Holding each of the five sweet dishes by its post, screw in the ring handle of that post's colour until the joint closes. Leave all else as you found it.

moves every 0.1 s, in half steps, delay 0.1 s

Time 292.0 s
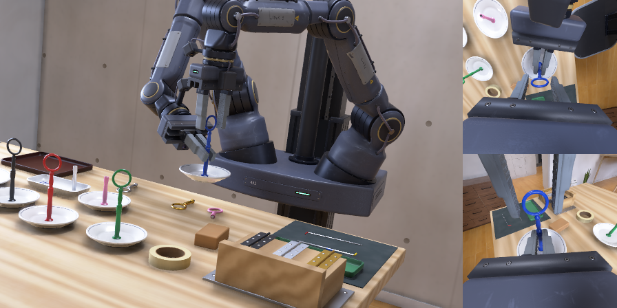C512 R497574577557538427422499438009e479487662 L496559579500600500559500581045e556494630

L503500500501384501460
L501500501500382500460
L501498501500392500460
L501498501500430500500
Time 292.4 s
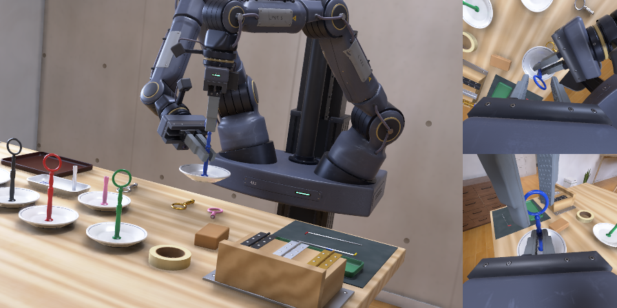C512 R497574577557538427422499438009e479487662 L496559579500600500480500598041e553494633

L503498500499472501466
L504498502
hold
hold
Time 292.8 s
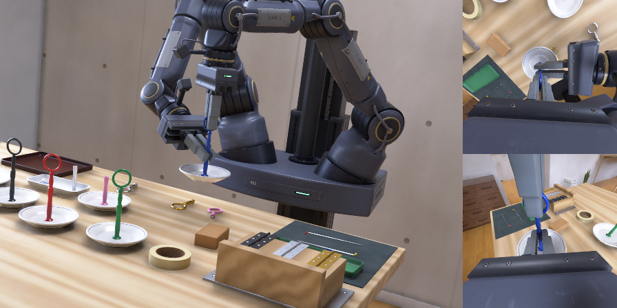C512 R497573577557538427422499438009e479487662 L496559579500600500460500591004e553494634

hold
hold
L503498500500546500500
R501498501500498500500 L503498500500592500500
R501498501500496500500 L503498500500616500500
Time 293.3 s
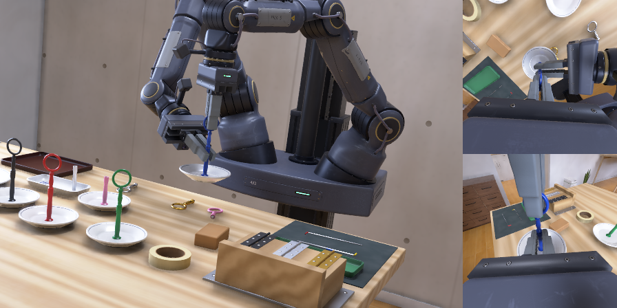C512 R497573577557538427422499438009e479487662 L496559579500600500470500595004e553494633

R503498503500494500500 L504498502500616500500
R503498503500492500500 L503498503499616499500
R501498501500488500500 L501498501499618499500
R501498501500486500500 L503498500500616500500
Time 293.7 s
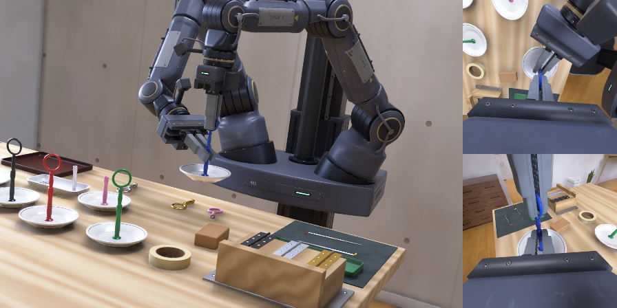C512 R498573577560538430424499435009e478487661 L496559579500600500550501587004e556493630

R503498500500486500500 L503498500501618499500
R504498502500486500500 L504498502501616499500
R503498503500486500500 L503500503499620499500
R503498503500486500500 L503498503500616500500
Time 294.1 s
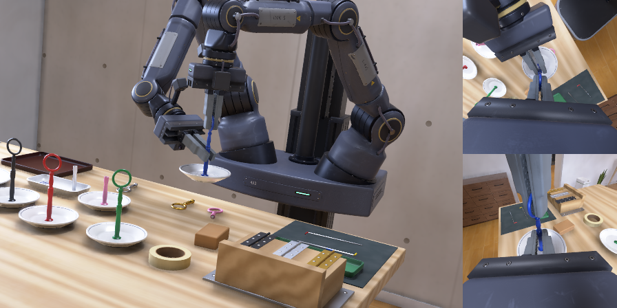C512 R498573577568538437432499426009e477489658 L496559579500600500599500511004e560494625

R503498503500486500500 L503498503500618500500
R501498501500486500500 L504500502501618499500
R503498503500486500500 L504500502500616497500
R503498503500486500500 L504498502499616499500
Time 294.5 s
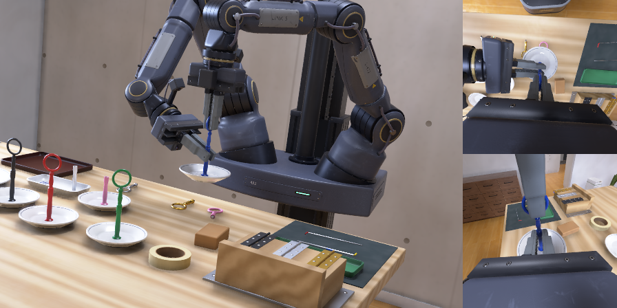C512 R498573577573538444439499421009e477491657 L496559579499600500581500442004e562494622

R501498501500486500500 L504498502499618499500
R501498501500486500500 L504498502500618500500
R503498503500486500500 L504498502500618497500
R503498503500486500500 L504498502500618497500
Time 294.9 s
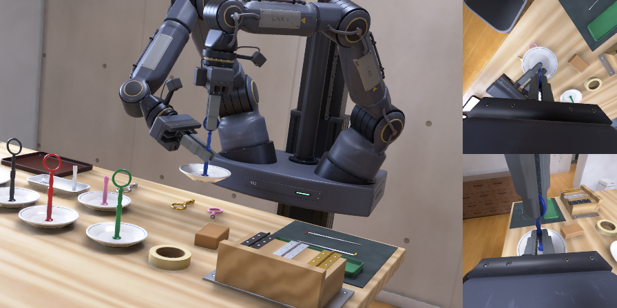C512 R498573578579538452448500415009e476493654 L496559579499600500512500401004e564495619

R500498503500486500500 L504500502499616499500
R500498503500488500500 L503500500500616500500
R501498504500488500500 L504498502499616499500
R503498503500488500500 L504498502499616499500
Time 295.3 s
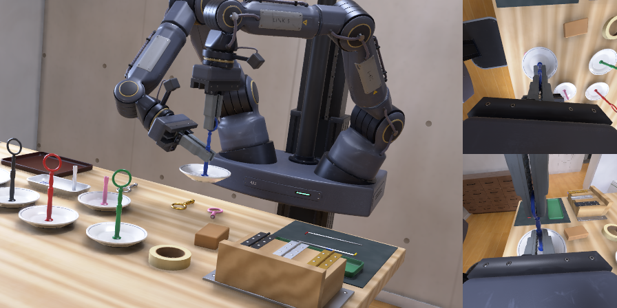C512 R498574578583539460457500410009e475496651 L496559579499600500427500432004e567498614

R503498503500488500500 L504498502499618499500
R501498501500488500500 L503500500499618499500
R501498501500492500500 L503500500500616500500
R501498501500494500500 L503498500500618500500
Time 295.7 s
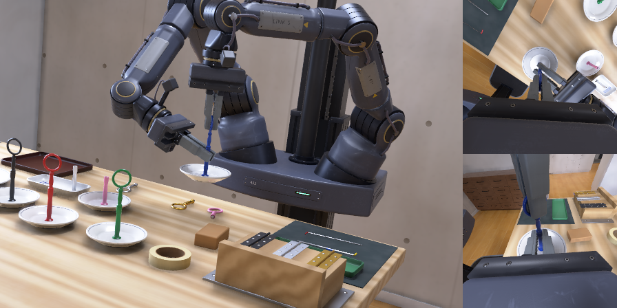C512 R498574578586539467464500407009e475498649 L496559579500600500400500497004e568499612

L504498502499608499540
L503498503499574499540
L503498503500532500540
L503498503500508500540
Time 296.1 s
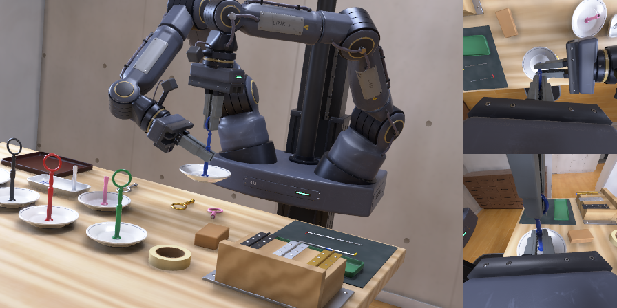C512 R498574578587538469467500406009e475499648 L496559579500600500423500563004e569501609

L501498501500502500534
L501500501
hold
hold
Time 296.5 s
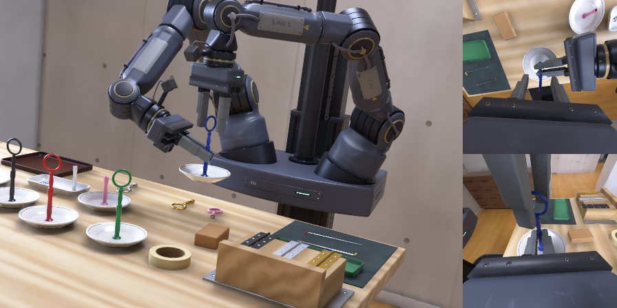C512 R498574578587539469467500406009e475499648 L496559579500600500425500567045e569501609

hold
L501498501500452500500
L501498501500406500500
L501498501500384500500
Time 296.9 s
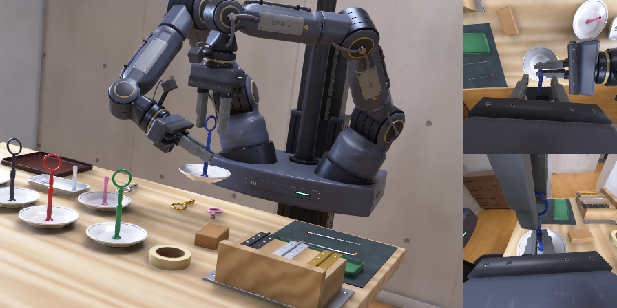C512 R498574578587539469467500406009e475499648 L496559579500600500413500549045e569501609

L504498502500384503500
L503498503500382503500
L503496503500384500500
L501498501501382499500
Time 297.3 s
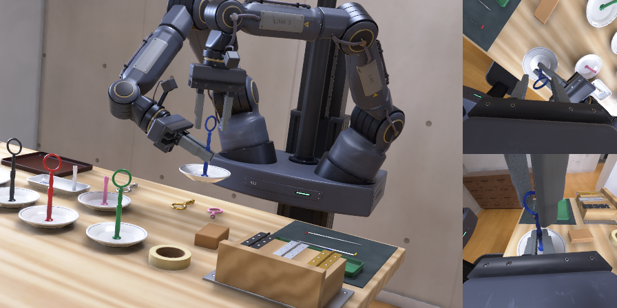C512 R498574578587539469467500406009e475499648 L496559579500600500409500459045e567498614

L501498501500382500500
L503500500500382500500
L503498503500382500500
L501498501500384500500
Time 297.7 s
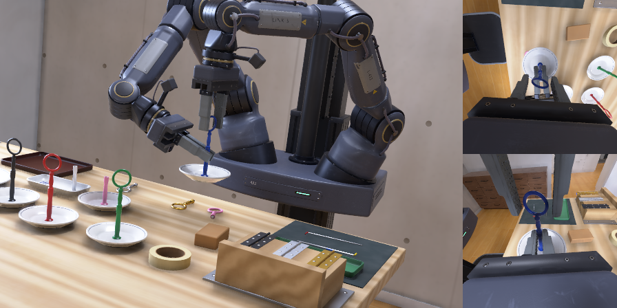C512 R498574578587539469467500406009e475499648 L496559579500600500469500405045e565496617

L501498501499382501500
L503498500499382501500
L504498502501382501500
L504498502501384501500
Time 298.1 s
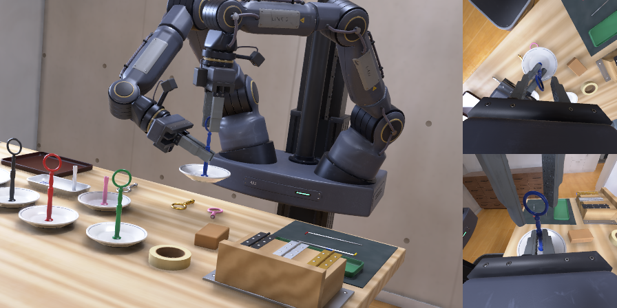C512 R498574578587539469467500406009e475499648 L496559579500600499541499409045e563495620

L501498501500382500500
L501498501500384500500
L501500501500384500500
L504500502501382501500
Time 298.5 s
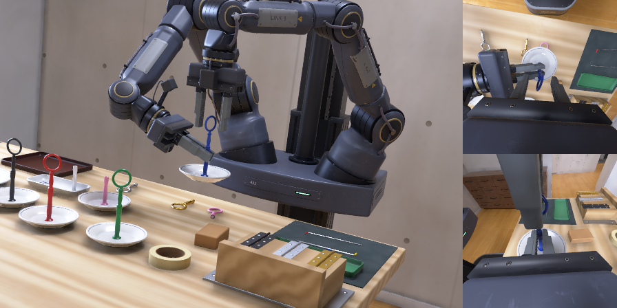C512 R498574578587539469467500406009e475499648 L496559579500600500598500479045e560494624

L503498503500384503500
L503498500499384501500
L501498501500384500500
L501500501500382500500
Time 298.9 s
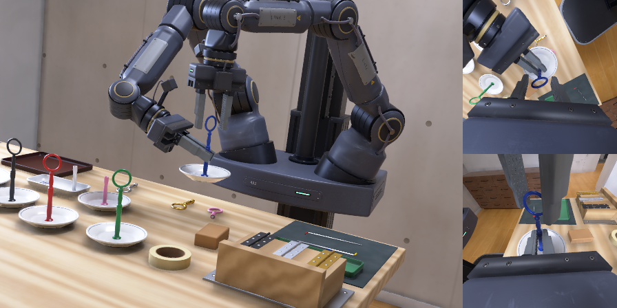C512 R498574578587539469467500406009e475499648 L496559579500600500581500559045e558494628

L501498501500384500500
L504498502501382501500
L504498502501382501460
L504498502500382500460
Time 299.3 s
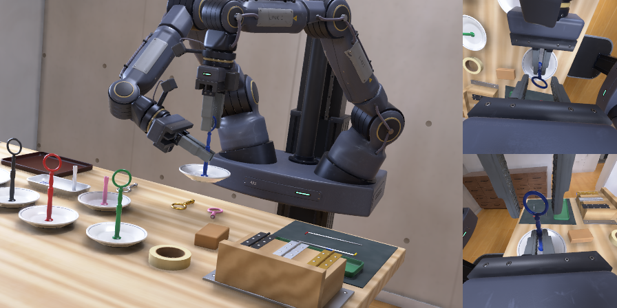C512 R498574578587539469467500406009e475499648 L496559579500600500521500598045e555494631

L501498501500392500460
L501498501499430501461
hold
L504498502500496500500
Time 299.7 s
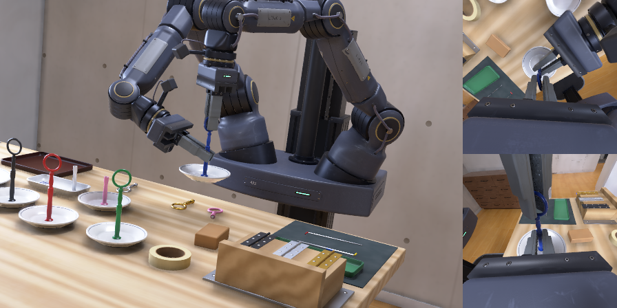C512 R498574578587538469467500406009e475499648 L496559579500600500460500592005e553494634

hold
L503500500
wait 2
L503498503500546500500
L503498503499592499500
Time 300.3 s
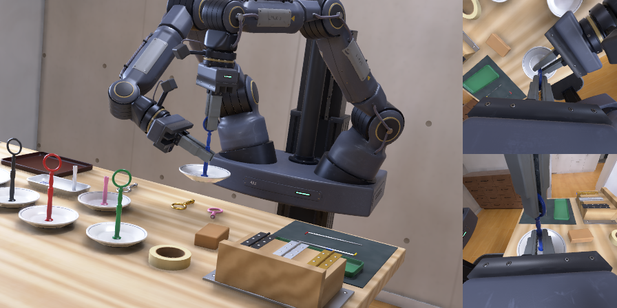C512 R498574578587538469467500406009e475499648 L496559579500600500470500595004e553494633

L503498500500614500500
L503500500500614500500
L503500500500616500500
L503500503500616500500
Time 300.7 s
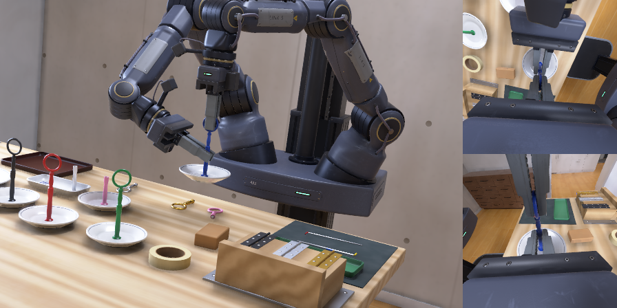C512 R498574578587539469467500406009e475499648 L496559579500600500540500592004e555494631

L503500503500616500500
L503498503500616500500
L503498503500618500500
L503500503501616499500
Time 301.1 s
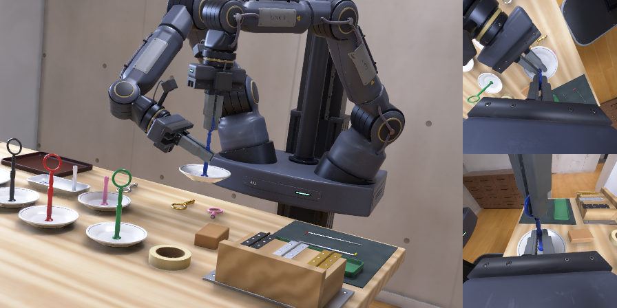C512 R498574578587539469467499406009e475499648 L496559579500600499594501533004e559494627

L503500503501616499500
L503500503500616500500
L504500502500614500500
R501496501 L504500502500616500500
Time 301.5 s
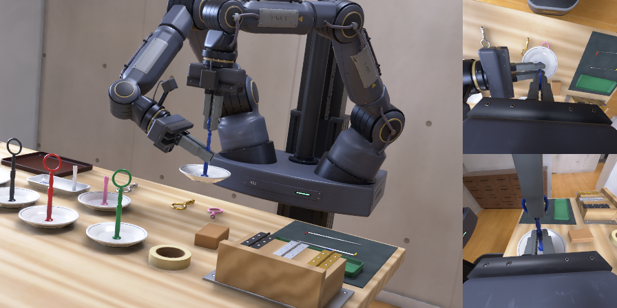C512 R498574578587539469467499406009e475499648 L496559579499600499582500443004e562494622

L504500502501614499500
L504500502500618497500
L504500502499616499500
L504500502499614499500
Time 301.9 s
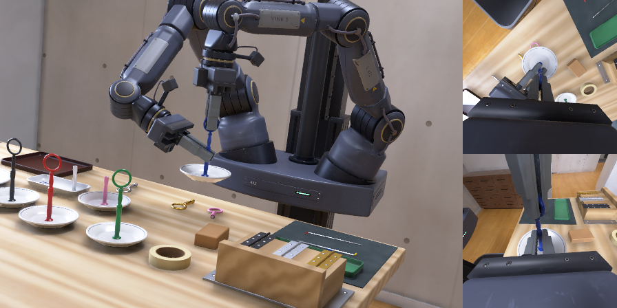C512 R498574578587539469467500406009e475499648 L496559579500600500515500401004e564495619

L504500502499616499500
L504500502499616499500
L504500502501614499500
L504500502501614499500
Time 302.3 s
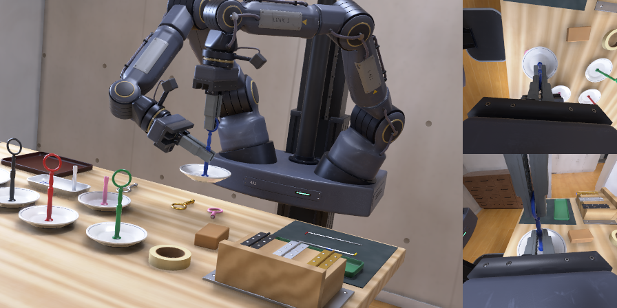C512 R498574578587539469467500406009e475499648 L496559579499600500446499416004e566496616

L503500500499616499500
L503500500499616499500
L503500500499614499500
L503500500500612500500
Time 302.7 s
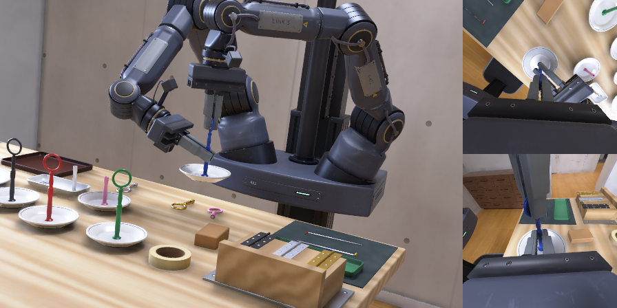C512 R498574578587539469466500406009e475499648 L496559579500600500400500492004e567499612

L503500500500594500500
L503500500500568500500
L504500502500556500500
L503500500499552501500
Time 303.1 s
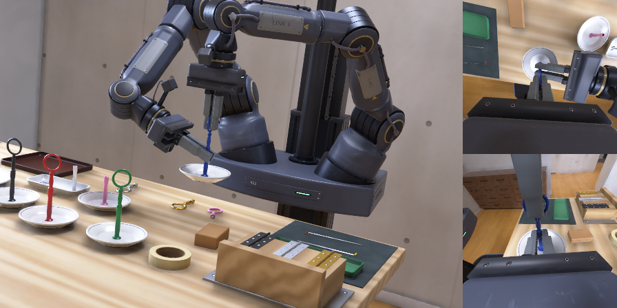C512 R498574578587539469466500406009e475498649 L496559579500600501411500546004e569501610

L501500501497534500500
L501500501
hold
hold
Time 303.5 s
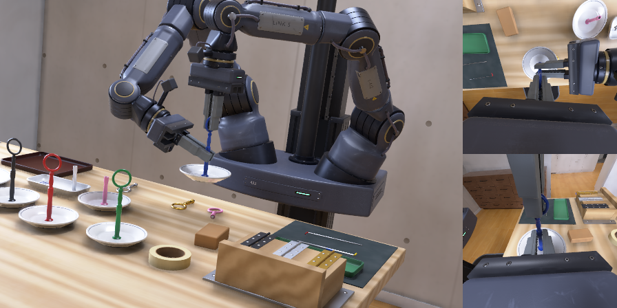C512 R498574578587539469466500406009e475499649 L496559579500600500419500559004e569501609

L501500501500500500524
hold
L501500501
hold
hold
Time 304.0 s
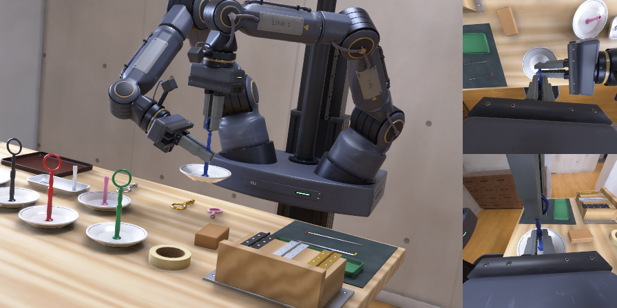C512 R498573578587539469466500406009e475499649 L496559579500600500419500559014e569501609

hold
L501496501
L503482503
L503468503
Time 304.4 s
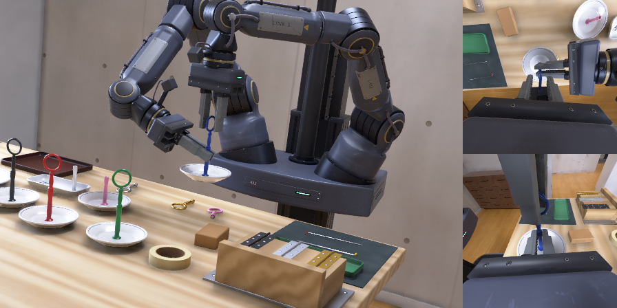C512 R498573578587539469467500406009e475499649 L496558579500600500419500559028e569501610

L503450503
L507444502
R499498499 L520456501
R495498494500502500500 L535478501500496500500
